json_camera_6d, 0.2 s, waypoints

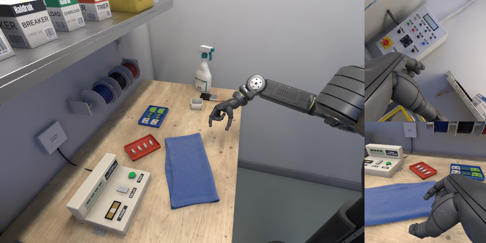R 140 17 732, -22 98 2, -94 -21 28, 33, tips 12 8 105, 13 70 106, 5 37 62, -8 34 55, -18 33 50. L 61 280 -36, -56 -64 53, 82 -32 47, 81, tips 13 10 103, 18 -89 104, 3 -89 105, -11 -90 102, -24 -88 86. Camera 1501, -2 -77 -63
{"right": {"position": [0.140, 0.017, 0.732], "rotation": [-0.279, -0.042, -0.959, -0.935, -0.214, 0.282], "gripper": 0.033, "thumb": [0.012, 0.008, 0.105], "index": [0.013, 0.070, 0.106], "middle": [0.005, 0.037, 0.062], "ring": [-0.008, 0.034, 0.055], "little": [-0.018, 0.033, 0.050]}, "left": {"position": [0.061, 0.280, -0.036], "rotation": [0.134, -0.694, -0.707, 0.820, -0.323, 0.472], "gripper": 0.081, "thumb": [0.013, 0.010, 0.103], "index": [0.018, -0.089, 0.104], "middle": [0.003, -0.089, 0.105], "ring": [-0.011, -0.090, 0.102], "little": [-0.024, -0.088, 0.086]}}

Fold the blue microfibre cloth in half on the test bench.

{"right": {"position": [0.155, 0.004, 0.748], "rotation": [-0.304, -0.044, -0.952, -0.923, -0.233, 0.306], "gripper": 0.033, "thumb": [0.012, 0.008, 0.105], "index": [0.013, 0.070, 0.106], "middle": [0.005, 0.037, 0.062], "ring": [-0.008, 0.034, 0.054], "little": [-0.017, 0.033, 0.048]}, "left": {"position": [0.061, 0.280, -0.036], "rotation": [0.134, -0.694, -0.707, 0.820, -0.323, 0.472], "gripper": 0.081, "thumb": [0.013, 0.010, 0.103], "index": [0.018, -0.089, 0.104], "middle": [0.003, -0.089, 0.105], "ring": [-0.011, -0.090, 0.102], "little": [-0.024, -0.088, 0.086]}}
